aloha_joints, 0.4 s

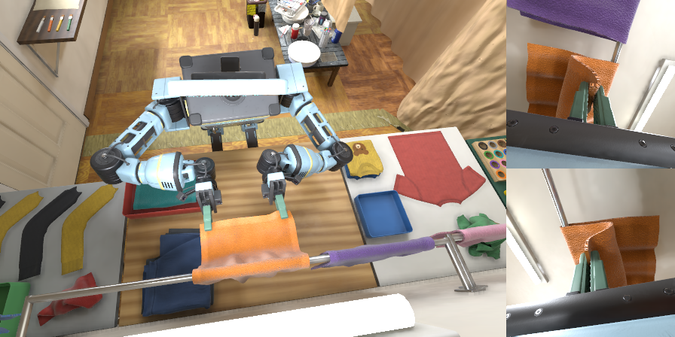R joints 136 38 -95 123 -4 -85 4, 616 -134 1151, 97 0 24, 24 0 -97, 3. L joints 111 26 -69 118 -14 -85 -19, 619 83 1149, 97 0 23, -23 0 97, 10. Torso joints 320. Base. Camera 777 -49 1835, -42 9 -90, 17 98 2
[1.942, 0.457, -1.197, 2.063, -0.246, -1.489, -0.325, 0.09, 2.371, 0.671, -1.660, 2.146, -0.066, -1.479, 0.075, 0.03, 0.320, 0.000, 0.000, 0.000]

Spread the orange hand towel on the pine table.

[2.091, 0.410, -1.064, 2.036, 0.008, -1.574, -0.462, 0.05, 2.526, 0.674, -1.536, 2.117, 0.243, -1.454, -0.062, 0.00, 0.319, 0.000, 0.000, 0.000]
